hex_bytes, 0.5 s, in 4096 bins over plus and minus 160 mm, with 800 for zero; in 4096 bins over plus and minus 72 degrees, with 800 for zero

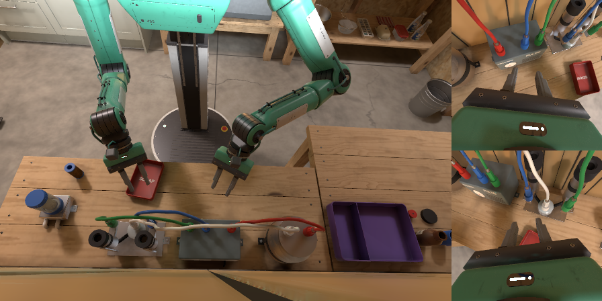R -220 718 239, 31 73 -61, -89 0 -46, 39. L 37 699 226, -31 76 -57, -88 0 48, 39. Base. Camera 880, 6 89 45, 100 -7 0

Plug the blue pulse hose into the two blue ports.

742798641800800800A4971C86D645800800800A61800800800
